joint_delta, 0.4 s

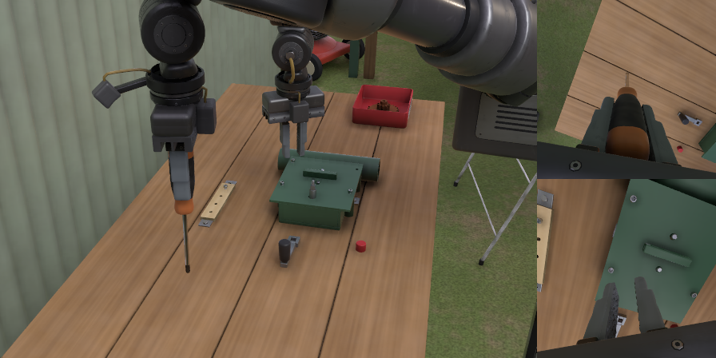R joints 99 5 -116 108 -64 2 65, 440 -57 128, -1 0 -100, -81 -59 1, 20. L joints 131 53 -128 117 -76 19 -14, 451 390 293, 0 0 -100, 30 -95 0, 29. Torso joints 803. Base. Camera 98 1060 721, 29 -82 -49, -94 -33 -1

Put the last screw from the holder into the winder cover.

R513469427277554609082500 L501501500499499501499472 T499
